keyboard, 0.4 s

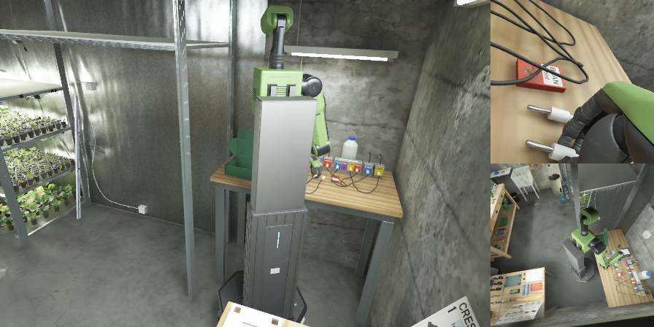R 467 793 1658, 4 100 3, 62 -1 -78, 9, tips 16 33 125, 25 56 126, 6 57 125, -10 40 61. Base. Camera 1688, 2 40 92, 100 -4 0

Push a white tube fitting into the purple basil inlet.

> r41 w1 i6 q7 x9 thumb 0 1 0 ring 0 1 -3
